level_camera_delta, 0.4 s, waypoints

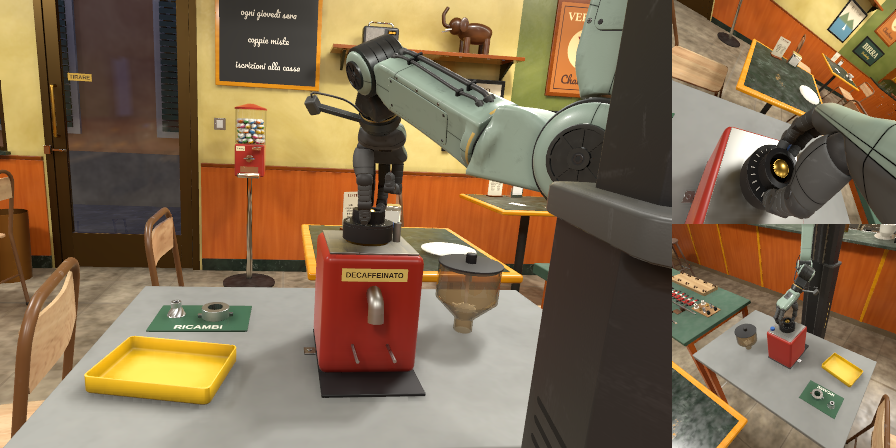R 68 141 793, 0 100 0, 28 0 96, 60, tips 19 17 149, 31 95 150, 8 96 150, -13 48 80. Camera 418, 1 21 98, 100 -5 0

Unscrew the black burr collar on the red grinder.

R500500500499563499477t500507500i500491500m500489500r500500500
